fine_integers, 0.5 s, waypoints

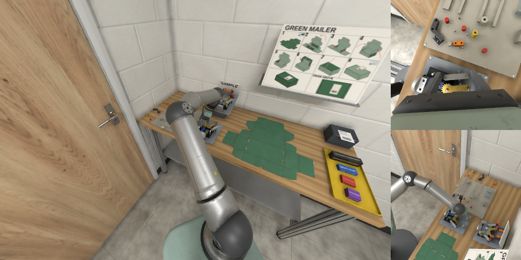R 629 -156 54, 16 35 -92, 91 -42 0, 72. Base. Head -21 44. Camera 10 121 627, 67 -26 -69, -36 -93 0
62906,-15609,5447,-24367,-15579,-4803,7158,0,0,0,-3647,7665

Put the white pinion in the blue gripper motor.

64152,-11841,13786,-23267,-18204,-4404,3079,1,1,0,-3621,7653
